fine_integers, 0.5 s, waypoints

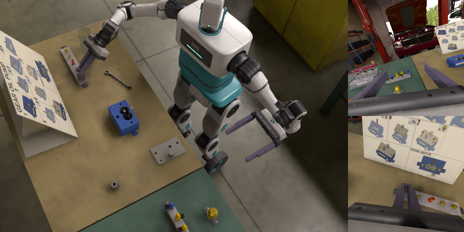R 558 -341 1047, 72 -3 -69, -4 -100 0, 11. L 365 474 1262, 94 -21 -28, -26 -96 -13, 128. Base. Camera 1066 788 2564, -39 -37 -85, -75 65 6
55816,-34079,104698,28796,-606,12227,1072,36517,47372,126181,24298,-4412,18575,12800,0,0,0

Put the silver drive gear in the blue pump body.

55422,-30098,109784,29086,689,12455,25,36501,47384,126184,24296,-4411,18577,12800,2,-2,0
